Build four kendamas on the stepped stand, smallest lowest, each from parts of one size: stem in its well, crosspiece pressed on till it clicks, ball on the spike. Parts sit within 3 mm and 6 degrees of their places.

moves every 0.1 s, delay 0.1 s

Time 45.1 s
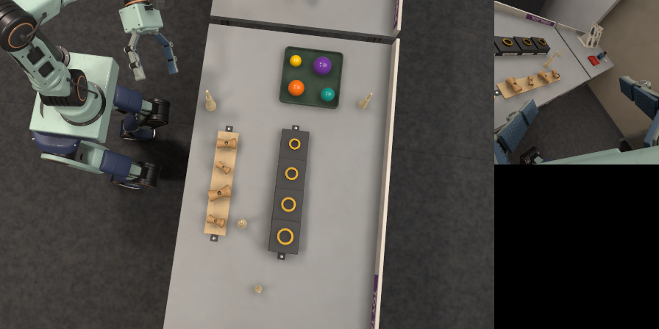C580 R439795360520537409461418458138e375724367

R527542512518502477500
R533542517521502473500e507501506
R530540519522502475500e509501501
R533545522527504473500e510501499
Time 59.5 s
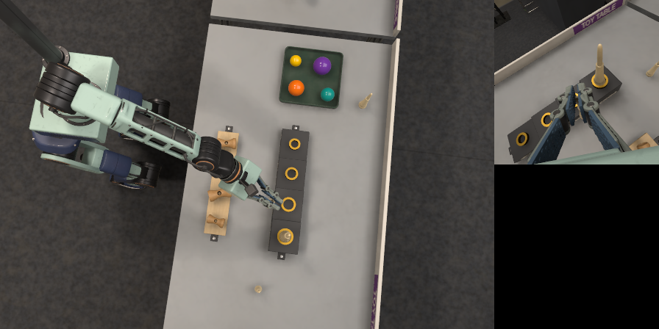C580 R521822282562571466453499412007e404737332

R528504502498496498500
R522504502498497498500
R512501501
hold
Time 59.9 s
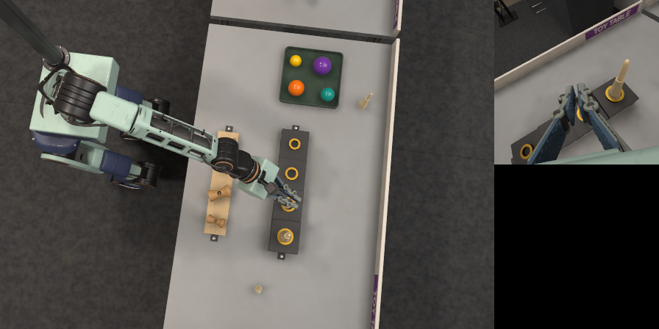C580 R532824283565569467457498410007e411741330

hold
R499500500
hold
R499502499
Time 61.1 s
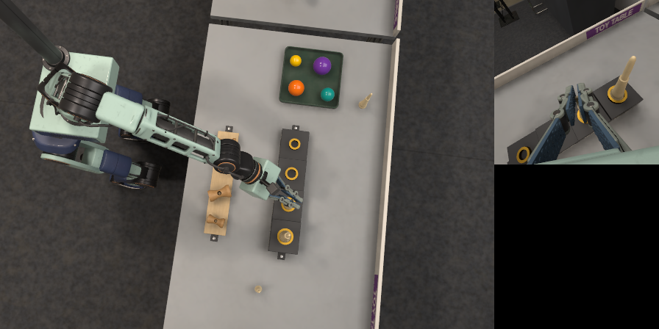C580 R532828282565569467457498410007e412741331

R500505500
hold
hold
R500500500500500501532
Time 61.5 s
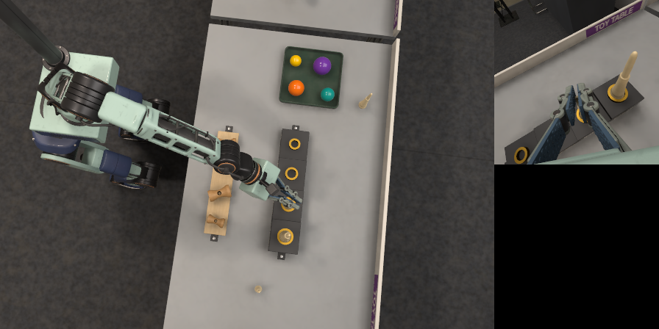C580 R532830282565569467457498410007e413742331

hold
hold
hold
hold
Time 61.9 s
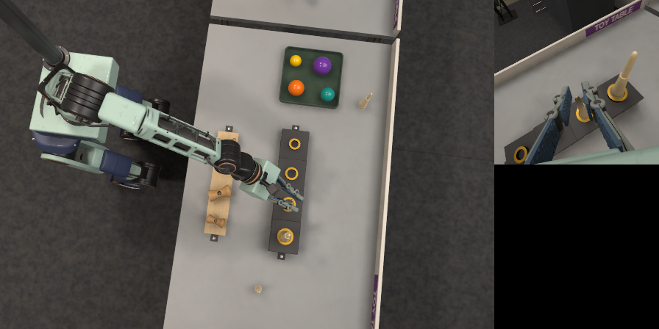C580 R532829282564569467457497410035e413742330

hold
hold
hold
R494498503500500500506
R485495506
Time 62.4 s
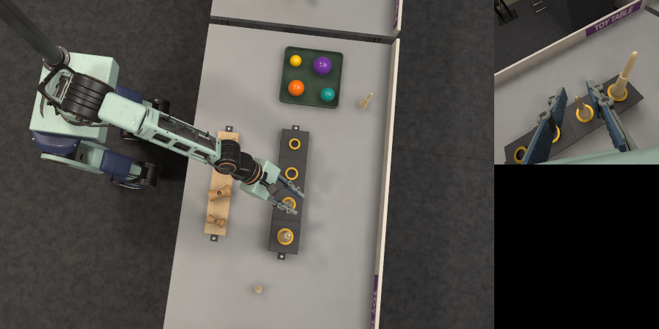C580 R531829283564569467457497410040e412741331

R474490508
R466490506500501500500
R466496490500503500500
R471505471500504500500
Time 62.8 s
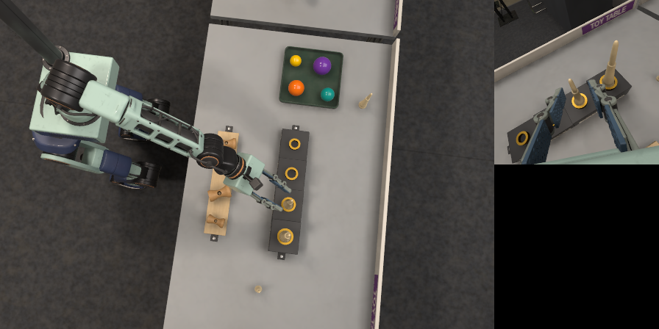C580 R518826283564568465455497411045e403735336

R480512458501504499500
R484514454501505499500
R486514453500505499500
R487514454500505499500
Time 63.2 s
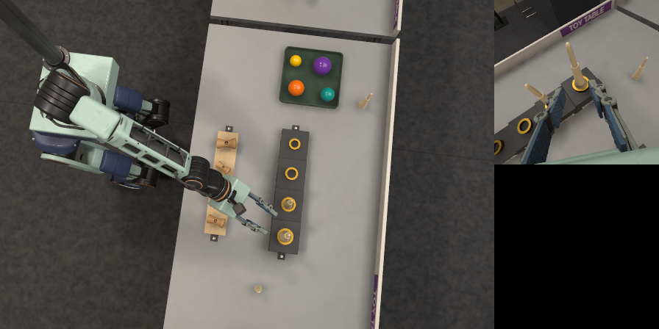C580 R510831264563568462449498414045e401738327

R487514453500505500500
R487513454500505500500
R486514455500504499500
R486515455499504498500
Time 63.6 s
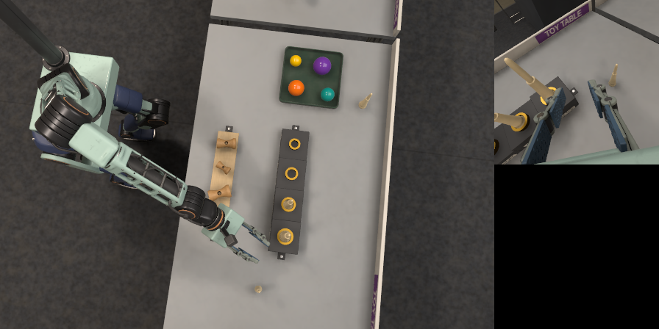C580 R504838244560568458443499418045e400744314

R486516458499505499500
R486516464500505499500
R487513472
R490509482500502499500
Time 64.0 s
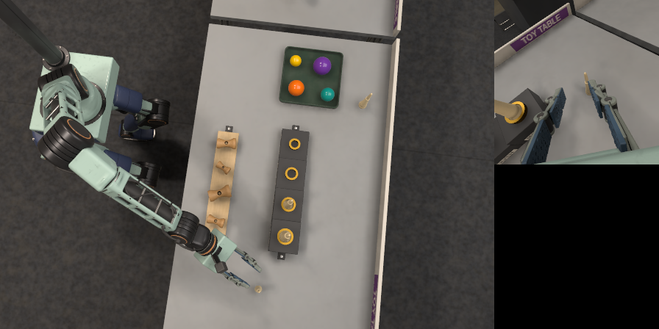C580 R498844228559567454438500421045e399751305

R496504492
R499502498
hold
hold
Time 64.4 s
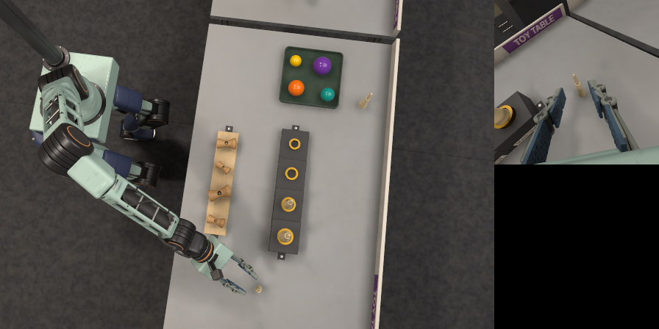C580 R497846226559566453437500422045e399752304

R504504498
R508510494
R512517491
R514521489
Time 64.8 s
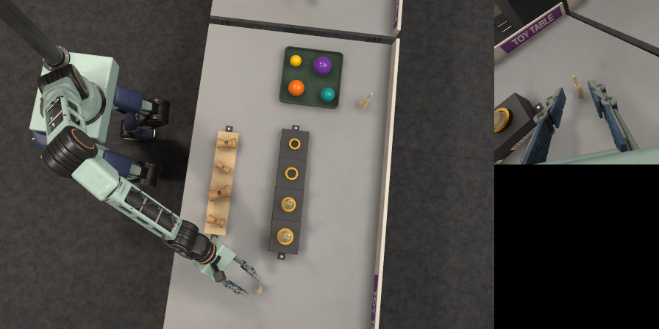C580 R500850224559566454437501422045e402756302

R515521488499500500500
R513519489
R510515492
R508512494
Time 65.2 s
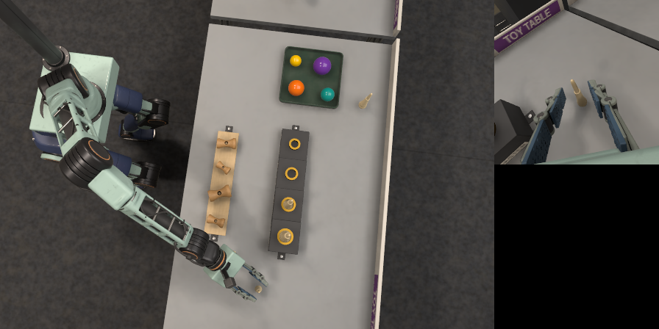C580 R506858219559566453438500422045e408764298

R504506496
hold
hold
hold
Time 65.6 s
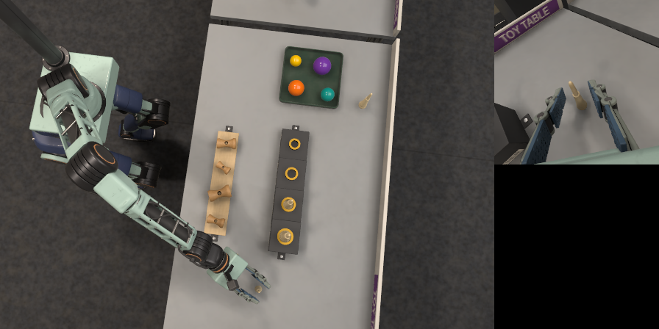C580 R507860218559566453437500422045e409766297

R500500500500500500460
R500499500500500500460
R500500500500500500460
R500500500500500500461
hold
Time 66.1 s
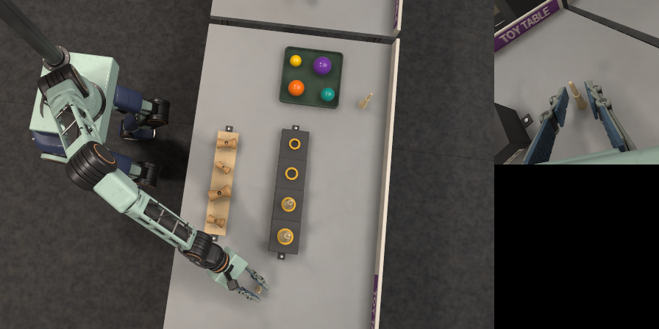C580 R507860218559566453437500422021e409766297

hold
hold
hold
R500498500
